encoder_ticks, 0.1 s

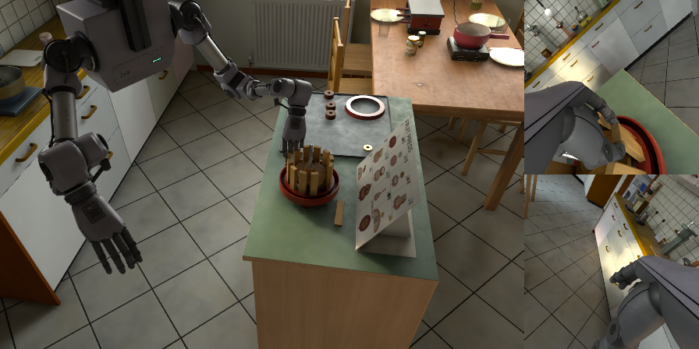R joints 41 28 99 29 -102 4, 592 -425 1182, 0 0 -100, 100 0 0, 96, tips 15 -12 123, 26 105 124, 5 106 125, -16 106 122, -40 102 103. L joints 9 24 109 55 -90 -45, 474 287 955, 2 -1 -100, -51 86 -2, 10, tips 15 -29 125, 22 -66 126, 5 -44 66, -12 -42 58, -28 -39 53. Torso joints 784. Base. Camera 1247 -609 1929, -53 52 -67, 72 70 -3
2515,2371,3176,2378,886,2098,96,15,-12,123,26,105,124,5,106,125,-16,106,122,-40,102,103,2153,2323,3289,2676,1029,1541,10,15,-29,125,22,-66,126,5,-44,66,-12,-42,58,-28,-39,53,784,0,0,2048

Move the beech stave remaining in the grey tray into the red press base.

2515,2371,3176,2378,886,2098,96,15,-12,123,26,105,124,5,106,125,-16,106,122,-40,102,103,2158,2320,3275,2673,1032,1532,0,16,-36,124,21,-59,124,5,-44,66,-12,-42,58,-28,-39,53,784,0,0,2048
